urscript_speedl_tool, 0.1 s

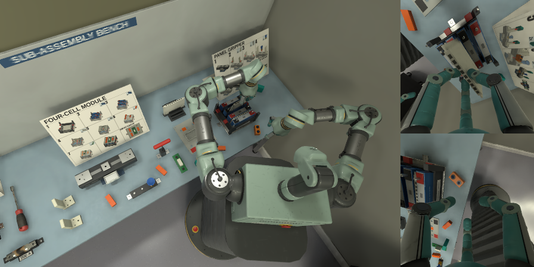R 481 1047 489, -5 98 19, 24 19 -95, 52, tips 0 -34 147, 29 17 146, -29 17 146. L 330 999 651, 6 100 4, -52 -1 85, 16, tips 0 9 148, 14 -14 149, -14 -13 148. Base. Camera 1218, 9 91 40, 99 -10 0

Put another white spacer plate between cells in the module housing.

speedl(in_tool([0.000, 0.000, 0.000, 0.00, 0.00, 0.00]), a=5) # right
rq_move(162) # right
set_thumb([0.000, 0.000, 0.000]) # right
set_index([0.000, 0.000, 0.000]) # right
set_middle([0.000, 0.000, 0.000]) # right
speedl(in_tool([-0.004, -0.003, 0.016, 0.00, 0.00, 0.00]), a=5) # left
rq_move(253) # left
set_thumb([0.000, -0.016, -0.015]) # left
set_index([-0.007, 0.043, -0.012]) # left
set_middle([0.006, 0.041, -0.007]) # left
set_base([0.000, 0.000, 0.00])
